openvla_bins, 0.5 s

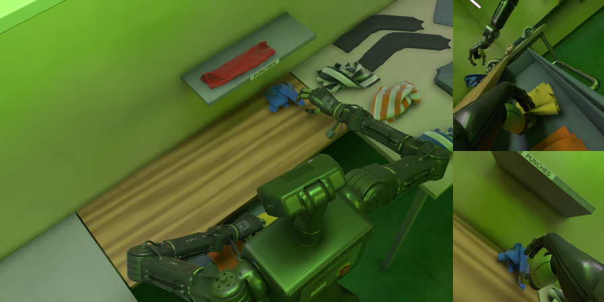R 279 -167 1944, -44 5 90, -57 -79 -24, 36, tips 15 21 125, 23 72 126, 6 72 125, -10 40 66, -21 39 59. L 108 287 1882, 29 36 89, -74 68 -3, 12, tips 15 -34 124, 24 -61 126, 6 -61 125, -10 -41 60, -21 -40 55. Base. Camera 2433, -5 -55 -83

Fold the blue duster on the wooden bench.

128 128 128 128 128 128 97 128 128 128 128 128 128 128 128 128 128 128 128 128 128 128 119 129 118 128 128 128 94 127 130 129 127 126 128 128 126 129 128 128 130 128 129 130 128 128 128
